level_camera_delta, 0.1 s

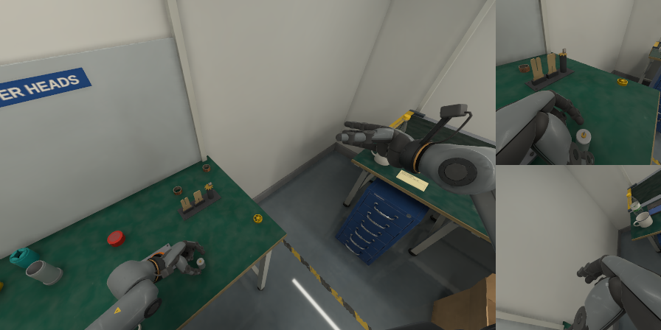R 238 286 402, -85 20 49, 53 34 78, 96, tips 17 -13 122, 29 106 123, 6 107 125, -18 107 121. L -163 691 249, 61 79 -3, 8 -10 -99, 27, tips 17 -16 124, 26 -76 125, 6 -44 75, -13 -40 67. Base. Head -10 45. Camera 725, 0 70 71, 100 0 0

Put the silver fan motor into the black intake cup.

R500500500 L500500500500500500491t500491500i499508500m500500500r500500500
